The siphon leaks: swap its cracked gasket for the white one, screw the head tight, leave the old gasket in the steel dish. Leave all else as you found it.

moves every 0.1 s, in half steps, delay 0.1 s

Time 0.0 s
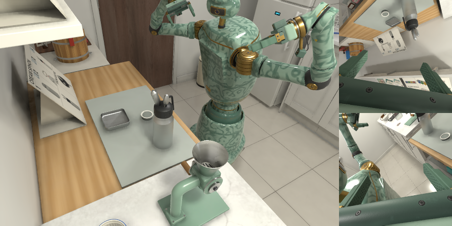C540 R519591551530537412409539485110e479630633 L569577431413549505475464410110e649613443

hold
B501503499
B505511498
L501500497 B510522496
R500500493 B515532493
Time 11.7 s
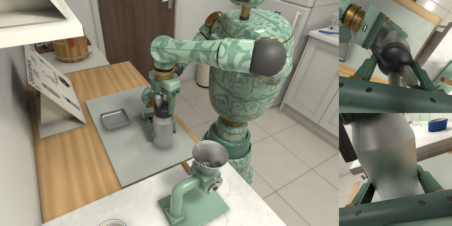C540 R495654404529517406405500470078e509647523 L495626410500600500571500430069e555558370

L500498500500390500500
L500498500500390500500e497504499
L498498501500388500500
L500498500500388500500
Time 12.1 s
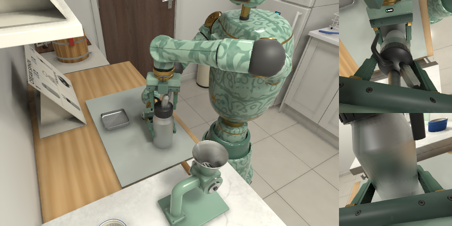C540 R495654404529517406405500470078e509647523 L494626410500600500600500503069e554558370

L500498500498390501500e498500501
L500498500498390501500
L500498500499388503500
L500498500499414503500e501504497
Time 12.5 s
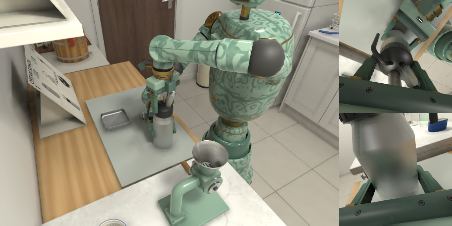C540 R495654404529517406405500470078e509647523 L494625410501600500566500575069e554558370

L500498500498458501500
L500498500498488501500
hold
hold
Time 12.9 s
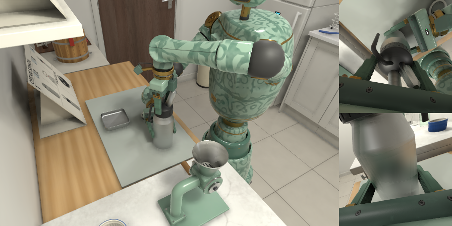C540 R495654404529517406405500470078e509647523 L494625410501600500542500591069e554559370

L500498500498500501540
L500498500498500501540
L500500500498500501525
hold
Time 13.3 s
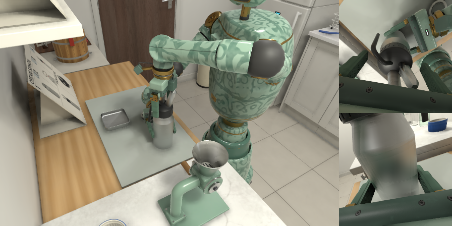C540 R495654404529517406405500470078e509647523 L494625410500600500542500591109e554559370

L502490499
L503474501
L503462501500508500500
L503460501500520500500
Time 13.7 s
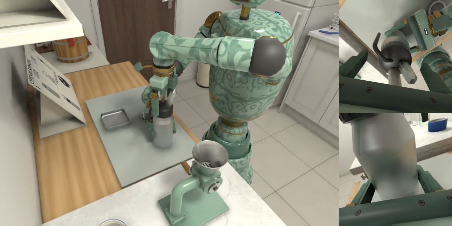C540 R495654404529517406405500470078e509647523 L494622410500600499542501591110e555557370

L502468499500546500500
L502484499502578499500e503496501
L502496499501600497500e500500500
L500500500500608500500
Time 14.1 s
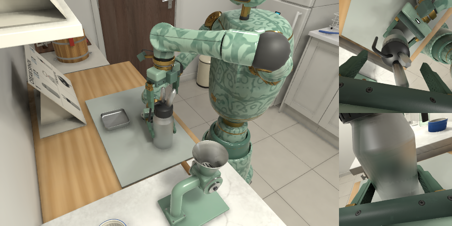C540 R495654404529517406405500470078e509647522 L494617410500600500576500565110e556555371

L500500500500610500500e500500500
L501500502500610500500
L501500502500608500500e499504498
L501498502500608500500
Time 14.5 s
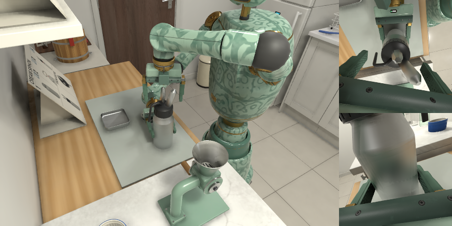C540 R495654404529517406405500470078e509647523 L494617410500600500600500490110e556554371

L502500499499608498500
L502500499499608498500e500500500
L500498500502608499500
L500498500502610499500
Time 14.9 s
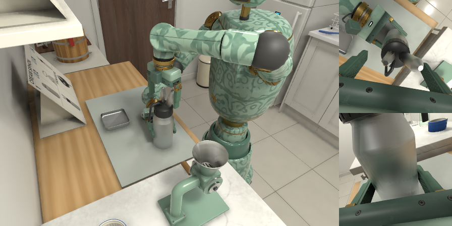C540 R495654404529517406405500470078e509647523 L494617410500600499563499422110e556554372

L502498499500610500500e500500500
L503500501500608500500
L500500500502608499500
L500500500500608500500e498500501
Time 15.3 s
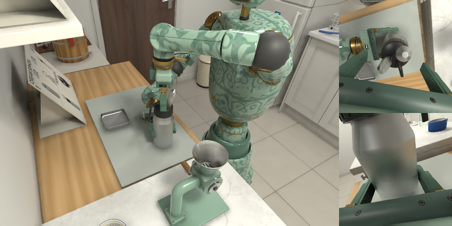C540 R495654404529517406405500470078e509647523 L494617409500600500488500401110e556554371

L501498502500608500500
L503498501500608500500e499502498
L502498499501608497500
L502500499501610497500
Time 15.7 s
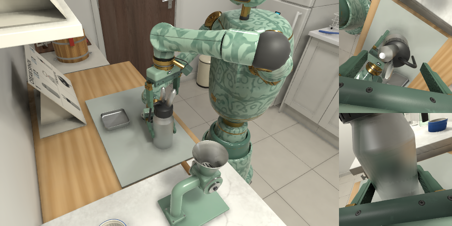C540 R495654404529517406405500470078e509647522 L494617409500600500415500447110e556554372

L500500500500610500500e500502500
L501500502500608500500
L503500501502608499500
L500498500502608499500e499502498
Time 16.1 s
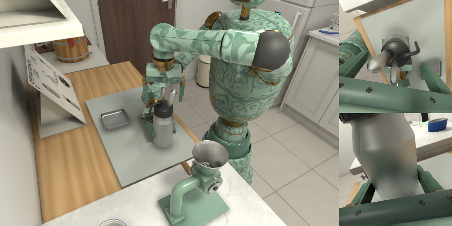C540 R495654404529517406405500470078e509647523 L494617410500600499401500514110e556554372

L500498500500608500500
L500500500500608500500
L501500502499608498500e497504499
L502498499499608498500
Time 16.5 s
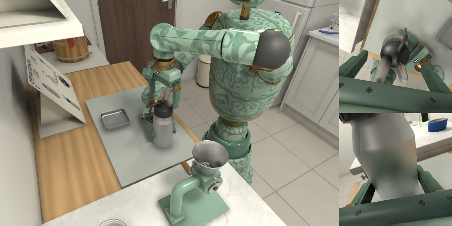C540 R495654404529517406405500470078e509647522 L494617410500600500441500581110e556554372

L502508499502592499500
L500524500500564500500
L501536502500534500500
L500538500500514500500
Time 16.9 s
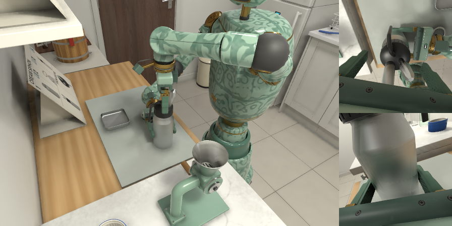C540 R495654404529517406405500470078e509647522 L494620410500600500495500600110e556555371

L502530499
hold
hold
hold
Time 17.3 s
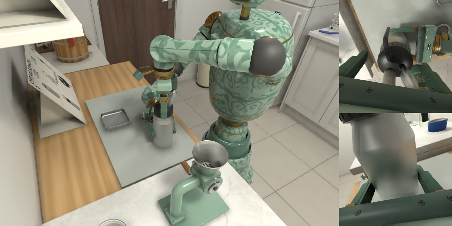C540 R495654404529517406405500470078e509647523 L494625409500600500499500600110e555557370

hold
L500500500500500500460
L500500500500500500460
L503500501500500500460
L503498501500500500460
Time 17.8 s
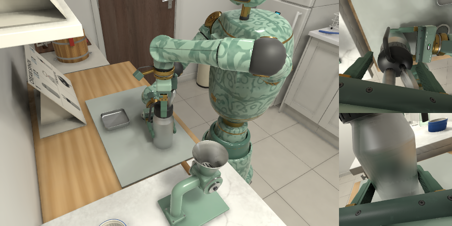C540 R495654404529517406405500470078e509647523 L494625409500600500498500600075e554557371

R500500500 L501498502500500500490
L501500502500500500490
L501498502500494500490
L501498502500472500500e498508497
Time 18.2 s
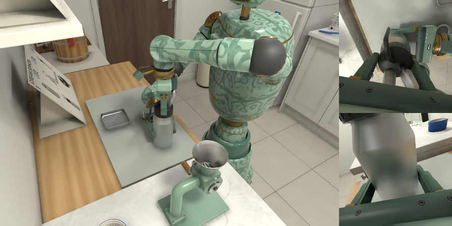C540 R495654404529517406405500470078e509647523 L494625409500600500498500600068e555557371

L501498502500446500500
L503498501500420500500
L503498501500400500500
L501498502500392500500e497504499
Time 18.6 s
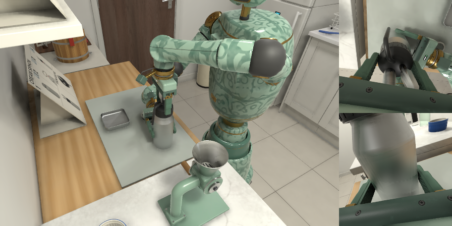C540 R495654404530517406405500470078e509647523 L494625409500600500454500589068e554558370

L501498502500392500500
L501498502500392500500
L501498502499392503500e501504497
L501498502498390501500
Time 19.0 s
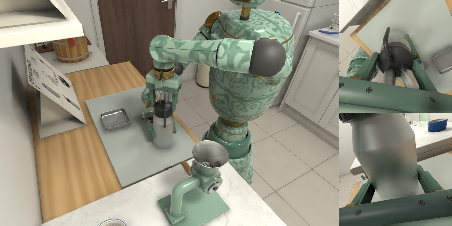C540 R495654404529517406405500470078e509647523 L494625409500600500404501530068e554558370

L500498500499390503500
L500498500501392502500e501504497
L499498503499392503500
L498498501499392503500
